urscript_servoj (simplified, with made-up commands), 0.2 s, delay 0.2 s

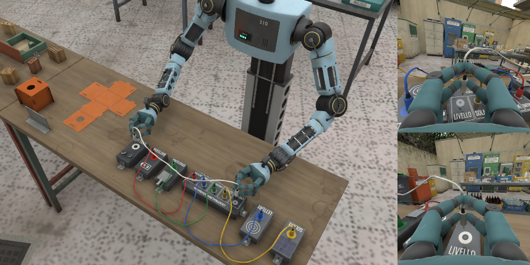R joints 13 28 -28 78 54 16 69, 648 -224 121, 97 22 6, 22 -98 -2, 0, tips 19 -5 131, 19 6 132, -19 10 130, -19 -13 130. L joints 13 35 -31 79 57 19 79, 642 264 119, 98 -21 6, -22 -97 12, 0, tips 19 7 132, 19 -6 132, -19 -11 130, -19 13 130. Torso joints 800. Base. Camera 1354 595 1194, -57 -40 -72, -58 82 0
right: servoj([0.2203, 0.4912, -0.4970, 1.3700, 0.9393, 0.2856, 1.2031])
right: rq_move(255)
right: set_thumb([0.019, -0.005, 0.131])
right: set_index([0.019, 0.006, 0.132])
right: set_middle([-0.019, 0.010, 0.130])
right: set_ring([-0.019, -0.013, 0.130])
left: servoj([0.2259, 0.6185, -0.5489, 1.3709, 0.9920, 0.3383, 1.3749])
left: rq_move(255)
left: set_thumb([0.019, 0.007, 0.132])
left: set_index([0.019, -0.006, 0.132])
left: set_middle([-0.019, -0.011, 0.130])
left: set_ring([-0.019, 0.013, 0.130])
set_torso([0.800])
set_base([0.000, 0.000, 0.0000])

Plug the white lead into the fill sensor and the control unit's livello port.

right: servoj([0.2408, 0.4895, -0.5141, 1.3418, 0.9378, 0.2924, 1.2216])
right: rq_move(254)
right: set_thumb([0.018, 0.011, 0.122])
right: set_index([0.019, -0.020, 0.117])
right: set_middle([-0.019, -0.010, 0.120])
right: set_ring([-0.019, 0.007, 0.120])
left: servoj([0.2405, 0.6133, -0.5578, 1.3511, 0.9860, 0.3350, 1.3788])
left: set_thumb([0.019, -0.011, 0.123])
left: set_index([0.019, 0.020, 0.117])
left: set_middle([-0.019, 0.010, 0.120])
left: set_ring([-0.019, -0.009, 0.120])
set_base([0.000, 0.000, 0.0003])
